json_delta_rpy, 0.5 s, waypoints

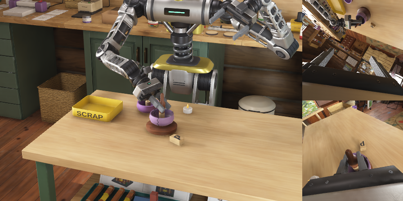R 583 79 95, 34 78 -53, 92 -40 0, 25. L 400 256 366, 68 -57 -46, 44 82 -36, 110. Camera 2099 496 815, -87 -27 -40, -30 96 0

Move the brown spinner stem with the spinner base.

{"right": {"position": {"x": 0.3, "y": -0.8, "z": -1.1}, "rotation": {"roll": -0.1, "pitch": 0.0, "yaw": -0.1}, "grip": 0.53}, "left": {"position": {"x": 9.4, "y": -10.5, "z": -8.2}, "rotation": {"roll": 8.6, "pitch": -2.4, "yaw": -4.9}, "grip": 0.93}}
